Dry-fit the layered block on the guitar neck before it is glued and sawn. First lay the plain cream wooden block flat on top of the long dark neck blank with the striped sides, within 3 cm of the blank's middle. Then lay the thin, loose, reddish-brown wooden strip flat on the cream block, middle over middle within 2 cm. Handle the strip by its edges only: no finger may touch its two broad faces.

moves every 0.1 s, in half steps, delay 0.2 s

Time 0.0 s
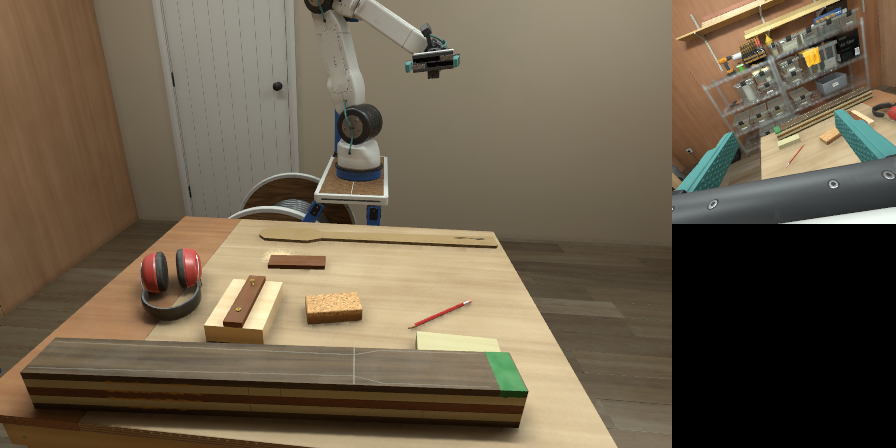C524 R563513532474507404404513527110

hold
R497504492
R495508479
R489516458503498500500
R484526435504496499500
R478532417509492498500
R478536409517486500500
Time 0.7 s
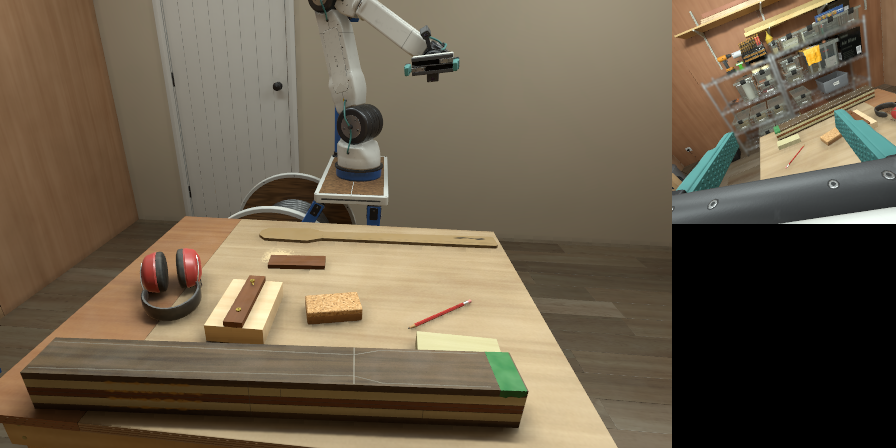C524 R562516525475508403404513526110

R478534409522482499500
R479534411524478499500
R480532413526476501500
R481530414526474501500
R482530416527474503500
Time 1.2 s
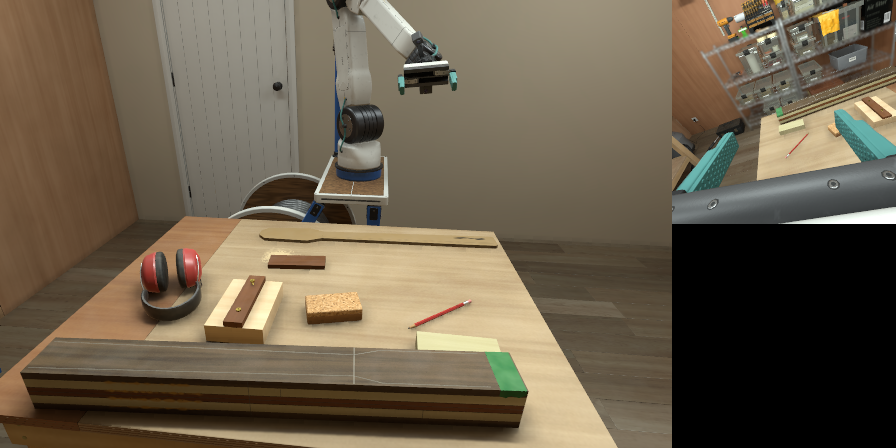C524 R556525501490526404401510513110

R482530419528474504500
R484532418524474505500
R482534416522474506500
R481540417522472509500
R480538420519472509500
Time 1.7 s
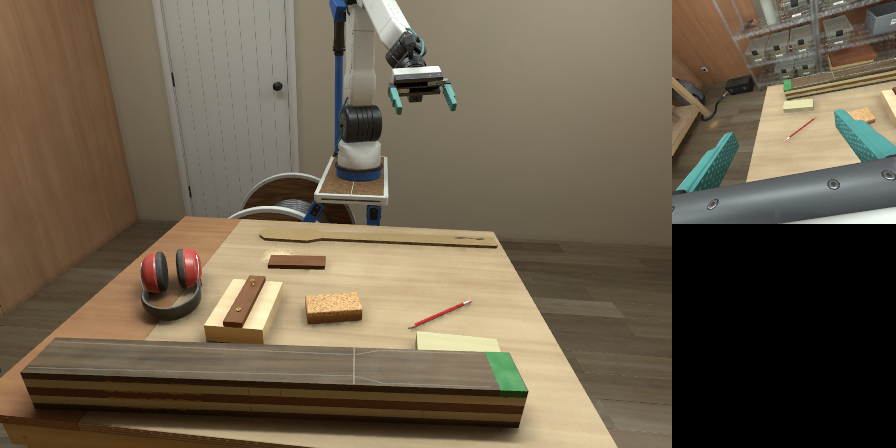C524 R551534477511548413401505490110

R482542419514470509500
R482548416513470510500
R482552416513470510500
R482554419510470510500
R483558420506468508500
